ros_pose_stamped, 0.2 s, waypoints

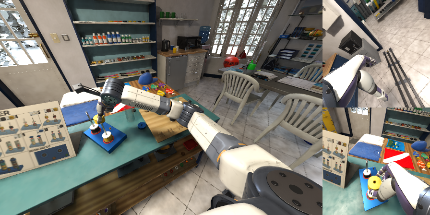R 613 40 203, 1 46 -89, 99 -11 -4, 25, tips 15 20 124, 15 74 125, 6 45 63, -10 43 56, -22 42 51. L 100 731 304, 0 0 -100, 12 -99 0, 96, tips 15 12 123, 21 -106 124, 4 -106 125, -13 -107 122, -28 -104 102. Base. Head -28 37. Camera 127 -41 555, 71 -38 -60, -47 -88 0
right_pose: {position: {x: 0.6126, y: 0.0403, z: 0.2026}, orientation: {x: -0.725, y: -0.646, z: -0.163, w: 0.175}}
right_gripper: {position: 0.0248}
right_thumb: {thumb_x: 0.0148, thumb_y: 0.0198, thumb_z: 0.1241}
right_index: {index_x: 0.0146, index_y: 0.0744, index_z: 0.1255}
right_middle: {middle_x: 0.0064, middle_y: 0.0447, middle_z: 0.0629}
right_ring: {ring_x: -0.0105, ring_y: 0.0427, ring_z: 0.0559}
right_little: {little_x: -0.0221, little_y: 0.0419, little_z: 0.0511}
left_pose: {position: {x: 0.1002, y: 0.7309, z: 0.3039}, orientation: {x: 0.998, y: 0.062, z: -0.002, w: 0.000}}
left_gripper: {position: 0.0960}
left_thumb: {thumb_x: 0.0150, thumb_y: 0.0120, thumb_z: 0.1231}
left_index: {index_x: 0.0211, index_y: -0.1057, index_z: 0.1242}
left_middle: {middle_x: 0.0040, middle_y: -0.1062, middle_z: 0.1253}
left_ring: {ring_x: -0.0126, ring_y: -0.1069, ring_z: 0.1215}
left_little: {little_x: -0.0282, little_y: -0.1044, little_z: 0.1022}
base: {forward: 0.0000, left: 0.0000, turn_left: 0.000}
head: {pan: -0.491, tilt: 0.642}

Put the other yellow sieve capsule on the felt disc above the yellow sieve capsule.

right_pose: {position: {x: 0.6126, y: 0.0403, z: 0.1686}, orientation: {x: -0.725, y: -0.646, z: -0.163, w: 0.175}}
right_gripper: {position: 0.0099}
right_thumb: {thumb_x: 0.0155, thumb_y: 0.0337, thumb_z: 0.1213}
right_index: {index_x: 0.0168, index_y: 0.0602, index_z: 0.1232}
right_ring: {ring_x: -0.0107, ring_y: 0.0430, ring_z: 0.0556}
right_little: {little_x: -0.0217, little_y: 0.0418, little_z: 0.0511}
left_pose: {position: {x: 0.1004, y: 0.7308, z: 0.3040}, orientation: {x: 0.998, y: 0.062, z: -0.002, w: 0.000}}
